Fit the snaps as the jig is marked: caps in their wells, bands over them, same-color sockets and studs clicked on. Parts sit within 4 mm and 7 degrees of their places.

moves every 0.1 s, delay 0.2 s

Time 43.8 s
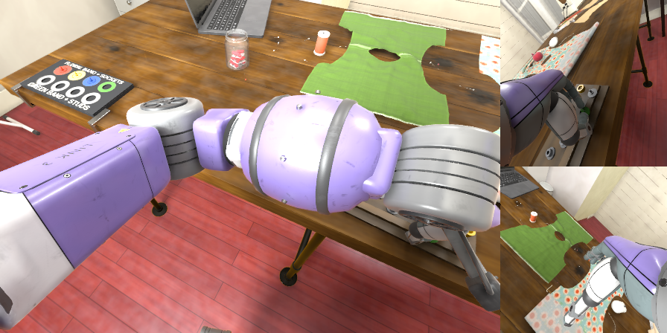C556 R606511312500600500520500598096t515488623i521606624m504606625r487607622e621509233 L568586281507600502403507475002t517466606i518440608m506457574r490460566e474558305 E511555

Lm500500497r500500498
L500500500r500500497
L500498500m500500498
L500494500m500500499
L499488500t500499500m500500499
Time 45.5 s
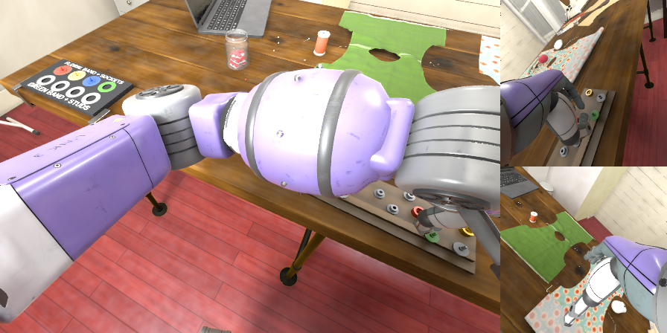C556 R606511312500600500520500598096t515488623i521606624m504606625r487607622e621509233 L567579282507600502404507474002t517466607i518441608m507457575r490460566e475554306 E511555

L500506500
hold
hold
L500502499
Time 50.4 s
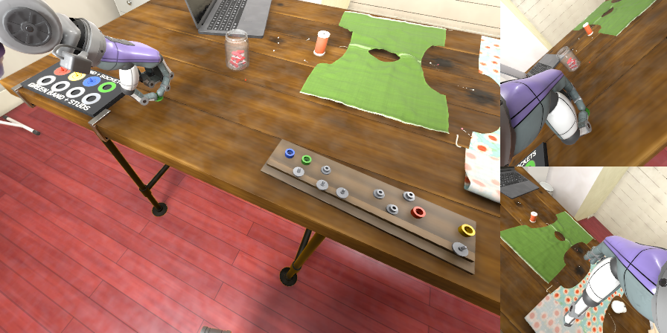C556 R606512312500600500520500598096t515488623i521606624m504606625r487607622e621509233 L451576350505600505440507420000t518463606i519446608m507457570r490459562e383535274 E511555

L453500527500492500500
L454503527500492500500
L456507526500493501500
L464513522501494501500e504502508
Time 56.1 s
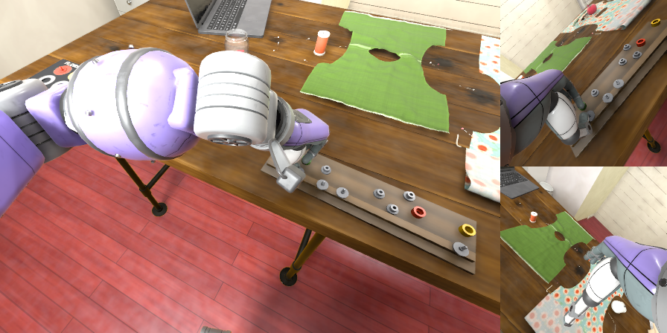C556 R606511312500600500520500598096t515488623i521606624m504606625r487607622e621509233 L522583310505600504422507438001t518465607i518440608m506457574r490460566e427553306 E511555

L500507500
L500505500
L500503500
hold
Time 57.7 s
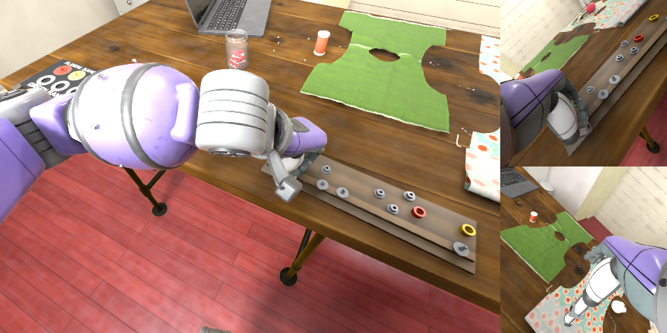C556 R606511312500600500520500598096t515488623i521606624m504606625r487607622e621509233 L522586309506600504422507438000t517463606i519446607m506457571r490460563e426556305 E511555

L479480510500497500500r500500499
L467483516500495500500
L458489519500493500500
L453494521500492500500t500499499
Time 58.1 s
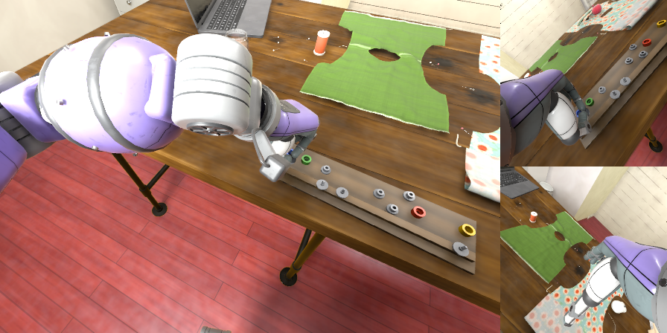C556 R606511312500600500520500598096t515488623i521606624m504606625r487607622e621509233 L516578312506600505424507436000t517463606i519446607m506456570r490459562e423551305 E511555

L452498522500492500500e456486473
L453500522500492500500
L452500523500492501500
L451500523500492501500
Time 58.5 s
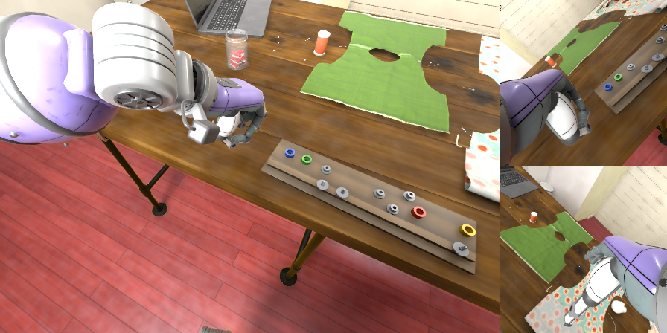C556 R606511312500600500520500598096t515488623i521606624m504606625r487607622e621509233 L498576320506600505431508428000t517463606i519446607m506456570r490459562e404545296 E511555

L453500522500492500500
L452500523500492500500
L451500523500492500500
L452500522500492500500
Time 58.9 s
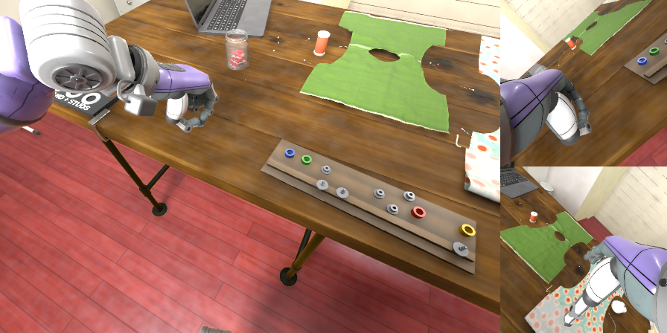C556 R606512312500600500520500598096t515488623i521606624m504606625r487607622e621509233 L474576331504600506441507420000t517463606i519446607m506456570r490459562e390540282 E511555

L453500522500492500500
L453500522500492501500
L451501522500492501500
L452501522501492500500
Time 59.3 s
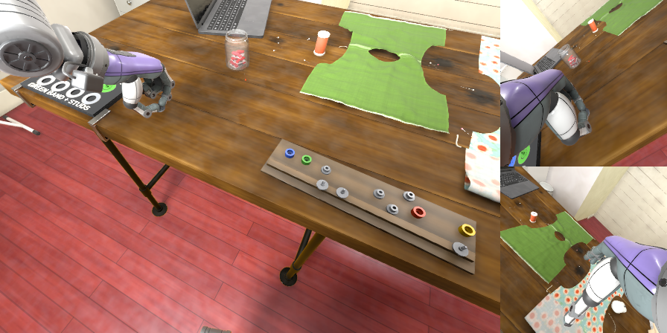C556 R606512312500600500520500598096t515488623i521606624m504606625r487607622e621509233 L453576341504600506451507413000t517463606i519446607m506456570r490459562e382534271 E511555

L453500522501492500500
L452500522500492500500
L451500523500492500500
L451500523500492501500
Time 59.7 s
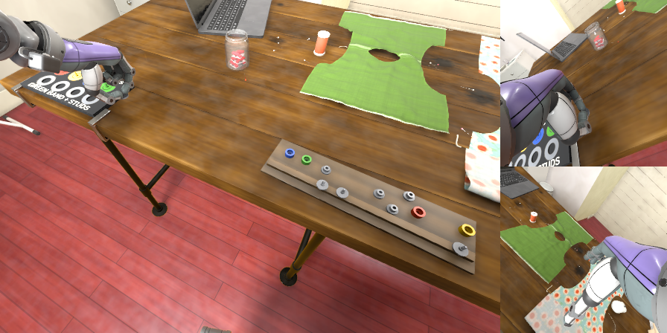C556 R606512312500600500520500598096t515488623i521606624m504606625r487607622e621509233 L435576349503600507460508409000t517463606i519446607m506456570r490459562e379531264 E511555

L453500522500492501500
L454500522500492500500
L453500522501492500500
L451500522501492501500e503501510
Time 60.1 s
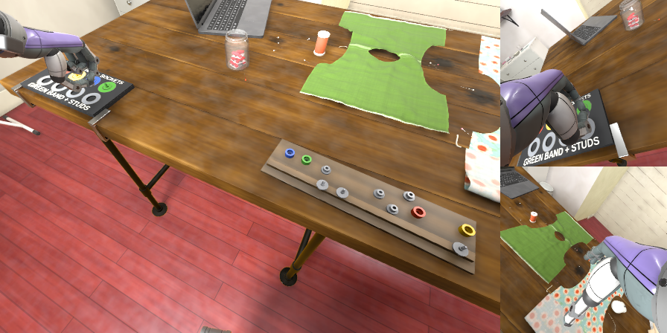C556 R606512312500600500520500598096t515488623i521606624m504606625r487607622e621509233 L411576360502600507473507404000t517463606i519446607m506456570r490459562e378530264 E511555

L452500522500492501500e506502513
L453501522500492501500
L453505522500492500500
L457511520500493500500
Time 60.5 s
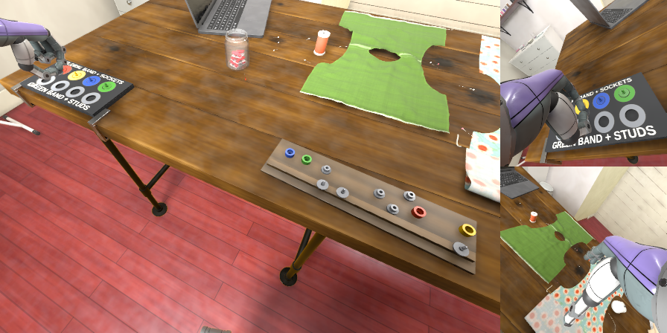C556 R606511312500600500520500598096t515488623i521606624m504606625r487607622e621509233 L390576370501600507484507401000t517463606i519446607m506456570r490459562e380531268 E511555

L467518516501494501500
L480520510501496501500
L492517504
L498511501
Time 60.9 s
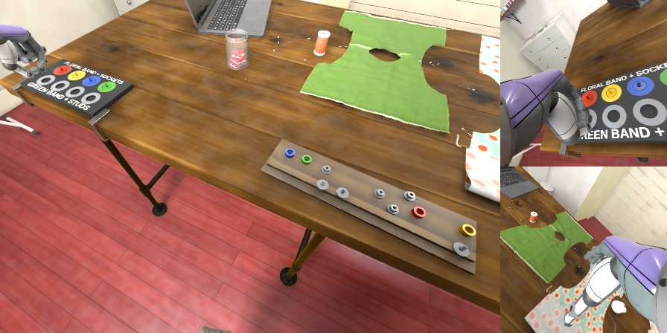C556 R606511312500600500520500598096t515488623i521606624m504606625r487607622e621509233 L374582378501600507494507400000t517463605i519446607m506456570r490459562e386535278 E511555

hold
hold
hold
L500501500
L501502500
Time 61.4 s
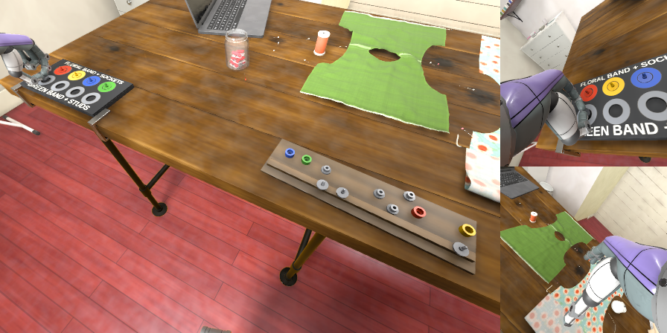C556 R606511312500600500520500598096t515488623i521606624m504606625r487607622e621509233 L373586378501600508494508400000t517463606i519446607m506456570r490459562e387537279 E511555

L501503500
L500503499i500501500
hold
Lt500501500i500499500
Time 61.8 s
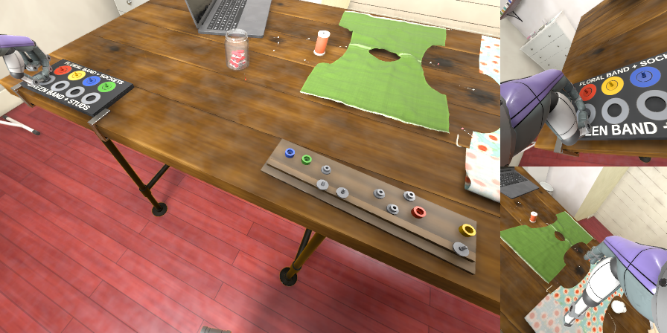C556 R606511312500600500520500598096t515488623i521606624m504606625r487607622e621509233 L373587378500600508494508400000t517463606i519446607m506456570r490459562e387537279 E511555

Lt500502500i500498500
Lt500503500i500497500
Lt500503500i499496500
Lt500501501i499496500m500500502r500500502
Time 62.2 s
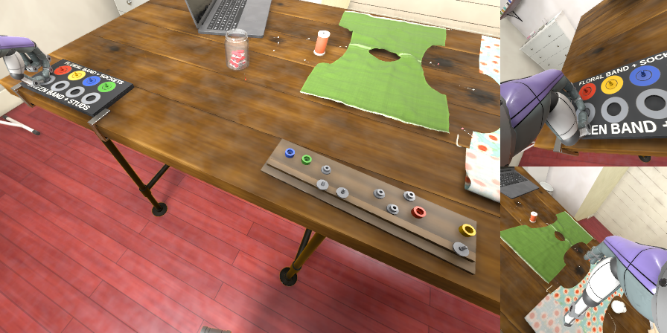C556 R606511312500600500520500598096t515488623i521606624m504606625r487607622e621509233 L373587378500600508494508400000t517464605i519445608m506456570r490459562e387538279 E511555

Lm500501503r500501503
L500499500i500499500m500501503r500501503
L501493500m500500502r500500502
L503486499
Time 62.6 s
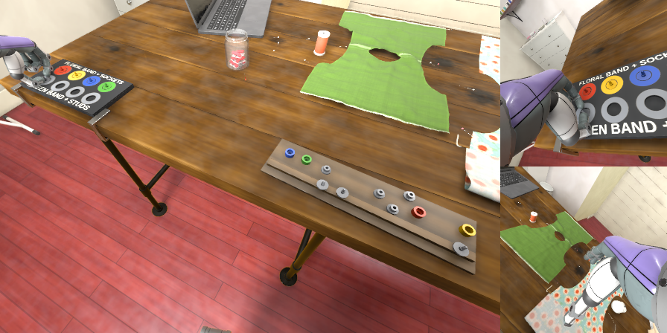C556 R606511312500600500520500598096t515488623i521606624m504606625r487607622e621509233 L373587378500600508494508400003t517466606i518441608m506456572r490459563e387538279 E511555

L514480494500502500500m500500501r500500501
L527478488500505500500m500500501
L538482481500507500500
L546490477499508500500
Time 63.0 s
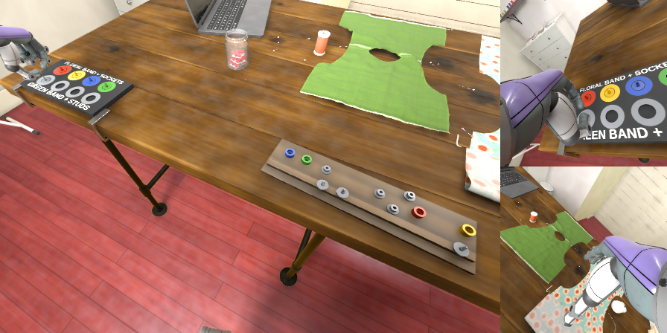C556 R606511312500600500520500598096t515488623i521606624m504606625r487607622e621509233 L375581377501600508493508401003t517466606i518440608m506457573r490460565e385536277 E511555

L549497477499508500500
L550500477499509499500
L550501476499509499500
L549500477500509499500
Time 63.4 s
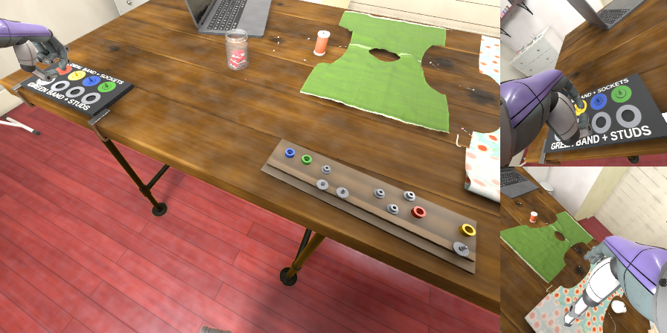C556 R606511312500600500520500598096t515488623i521606624m504606625r487607622e621509233 L394576368500600508482508402002t517466606i518440608m506457574r490460566e380532268 E511555

L550501477500509499500
L550501476499509499500
L549500476499509500500
L549500477500508500500
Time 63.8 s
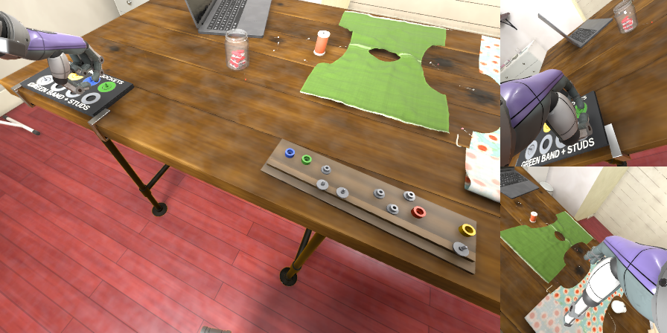C556 R606511312500600500520500598096t515488623i521606624m504606625r487607622e621509233 L419576357502600507468508406002t517466606i518440608m506457574r490460566e378530263 E511555

L551500477500508499500
L550500477499509499500
L549500477499509500500e506504515
L548501477500509500500e508504517
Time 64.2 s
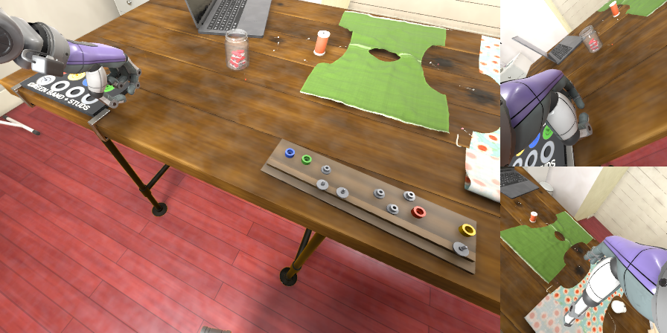C556 R606511312500600500520500598096t515488623i521606624m504606625r487607622e621509233 L438576347503600507458507410002t517466606i518440608m506457574r490460566e379531264 E511555

L550500477500509500500e511511521
L549500477499508500500e513513524
L549500476499508499500
L549500477500509500500
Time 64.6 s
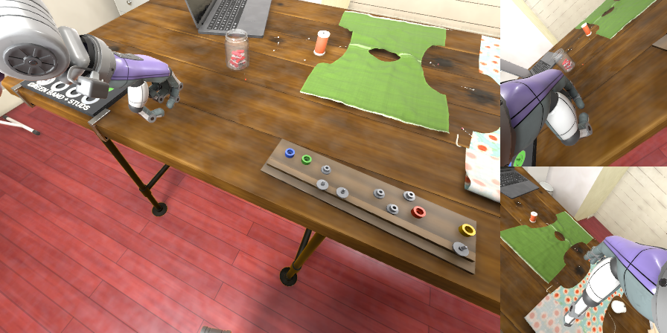C556 R606511312500600500520500598096t515488623i521606624m504606625r487607622e621509233 L462576336503600506445507417002t517466606i518440608m506457574r490460566e382534272 E511555

L550500477500509500500
L549500477500509500500
L550500476500509500500
L549500477500508500500
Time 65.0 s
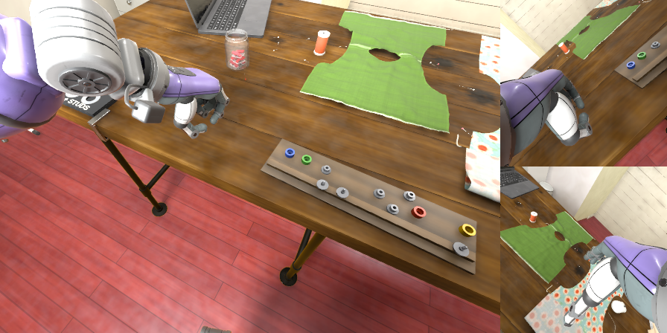C556 R606511312500600500520500598096t515488623i521606624m504606625r487607622e621509233 L484576326504600505434507425002t517466606i518440608m506457574r490460566e392540285 E511555

L550500477500508499500e543511530
L550500476500509500500e545506529
L548501477500509500500
L549502477499508500500
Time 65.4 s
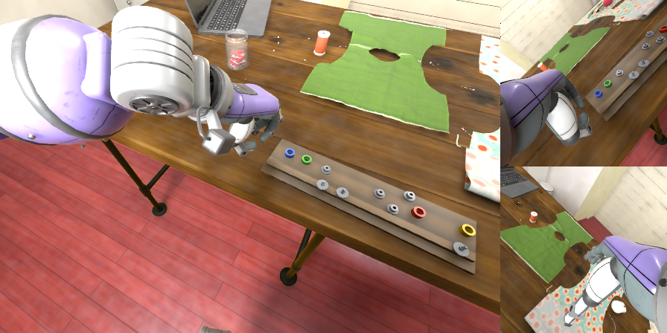C556 R606511312500600500520500598096t515488623i521606624m504606625r487607622e621509233 L506576316505600505425507434002t517466606i518440608m506457574r490460566e409547299 E511555

L546506479500508500500
L540510481500507500500
L525512487500505499500
L512513494
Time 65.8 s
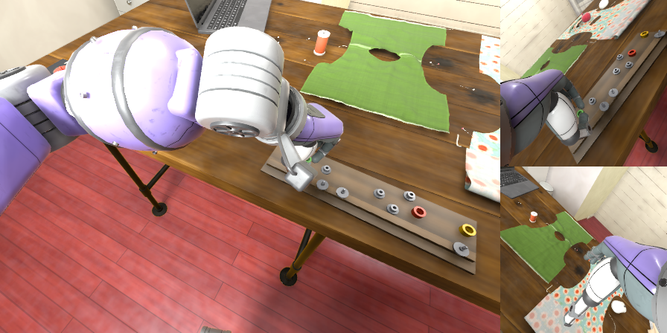C556 R606511312500600500520500598096t515488623i521606624m504606625r487607622e621509233 L526578306505600504418506444002t517466606i518440608m506457574r490460566e430550308 E511555

L503508499
L501503500
hold
hold
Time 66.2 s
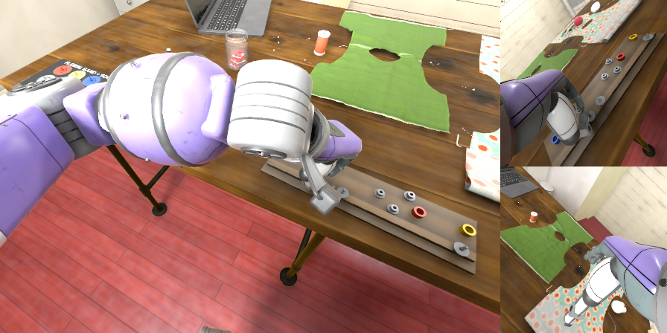C556 R606511312500600500520500598096t515488623i521606624m504606625r487607622e621509233 L531582303506600504416507446002t517466606i518440608m506457574r490460566e437554308 E511555

L500502498
L500505497
L500507498
L500508499
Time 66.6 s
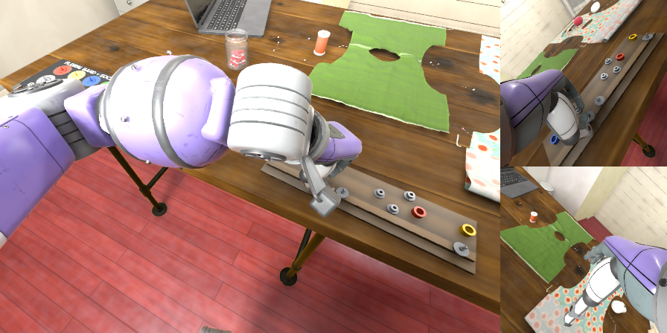C556 R606511312500600500520500598096t515488623i521606624m504606625r487607622e621509233 L531583303506600504416507446002t517466606i518440608m506457574r490460566e437554308 E511555

L500507500
L499506500
hold
L500501500
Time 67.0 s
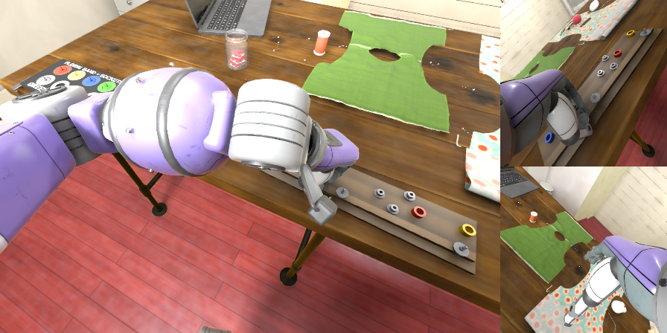C556 R606511312500600500520500598096t515488623i521606624m504606625r487607622e621509233 L531586303506600504416507446002t517466606i518440608m506457574r490460566e437556307 E511555

Lt500499500i500502500
Lt500496500i500505500
hold
Lt500497501i500504501
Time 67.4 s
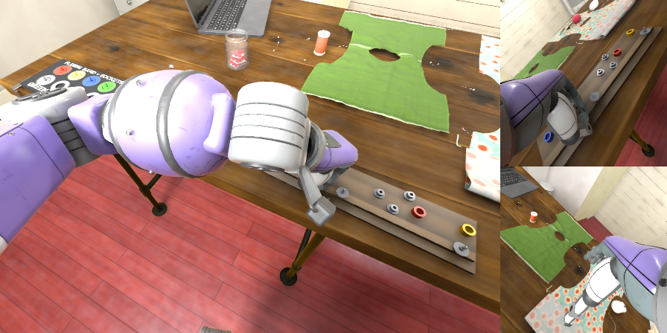C556 R606511312500600500520500598096t515488623i521606624m504606625r487607622e621509233 L531586303506600504416507446001t517465606i518441607m506457574r490460566e436557307 E511555

Li500499501
Lt500502500i500501499m500500499r500500499
Lm500500498r500500498
L500500500t500500499i500503499m500500497r500500497
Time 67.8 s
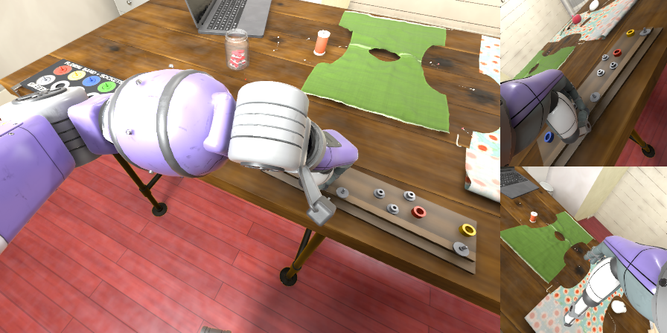C556 R606511312500600500520500598096t515488623i521606624m504606625r487607622e621509233 L531586303506600504416507446000t517462606i519444608m506457574r490460566e436557307 E511555

L500497500m500500497
L500491500r500499498e500492503
L497486501e498488504
L486482507500498500500m500500499
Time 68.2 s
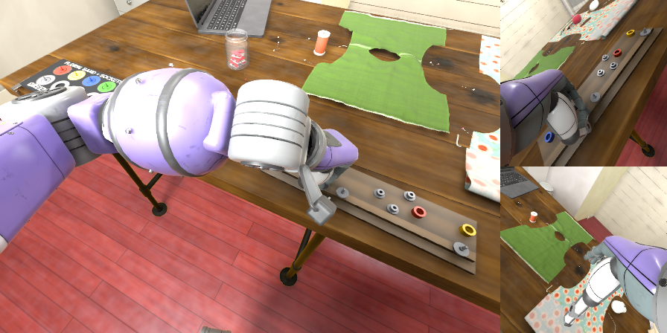C556 R606511312500600500520500598096t515488623i521606624m504606625r487607622e621509233 L531585302506600504416507446000t517463606i519446608m506457571r490460563e436557307 E511555

L474480513500496500500
L463485518500495500500
L455491521499494500500
L452497522499493500500
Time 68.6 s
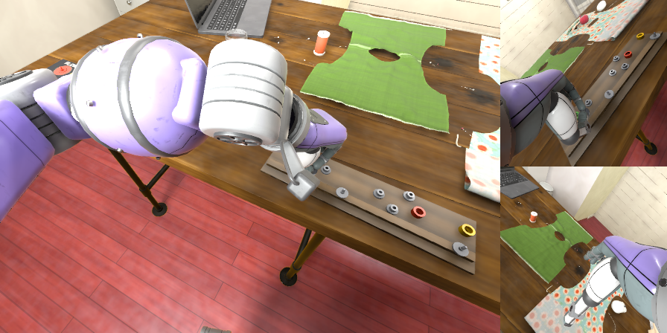C556 R606512312500600500520500598096t515488623i521606624m504606625r487607622e621509233 L525579305506600504418507444000t517463606i519446608m506457570r490459562e431551308 E511555

L452499523500493500500e451488476
L453500523500493501500
L453500523500493501500
L453501522500493500500
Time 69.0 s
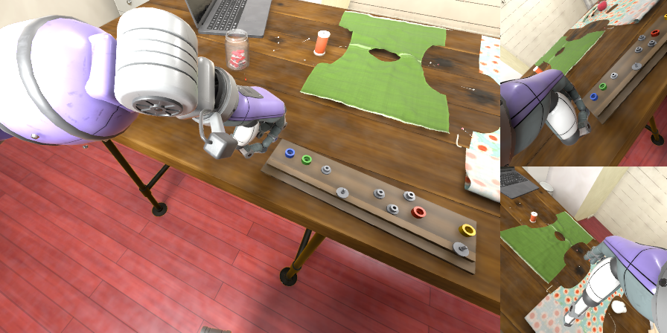C556 R606511312500600500520500598096t515488623i521606624m504606625r487607622e621509233 L503576316506600504424507435000t517463606i519446608m506457570r490459562e410547299 E511555

L453500522500493500500
L453500523500493500500
L452500523500493500500
L453500522500493500500
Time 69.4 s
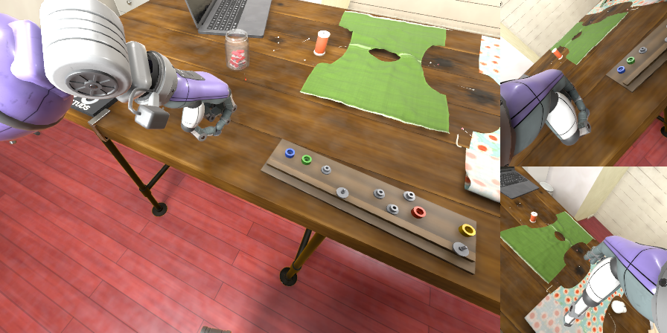C556 R606511312500600500520500598096t515488623i521606624m504606625r487607622e621509233 L482576326505600505432507427000t517463606i519446608m506457570r490459562e393542286 E511555

L452500523500493501500
L454500523500493501500
L453500523500493500500
L453500522500493500500
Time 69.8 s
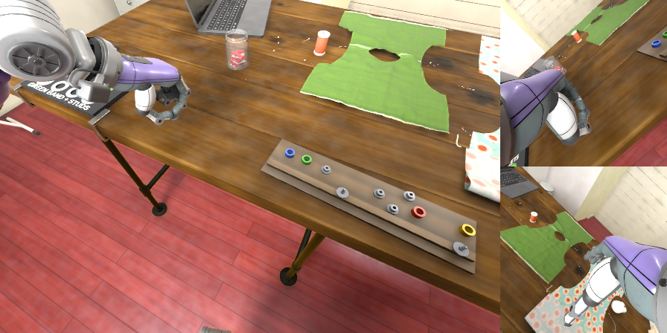C556 R606511312500600500520500598096t515488623i521606624m504606625r487607622e621509233 L461576336504600505440506421000t517463606i519446608m506457570r490459562e383536273 E511555

L453500522501493500500
L452500523501493500500
L453501522500493501500
L453500523500493501500
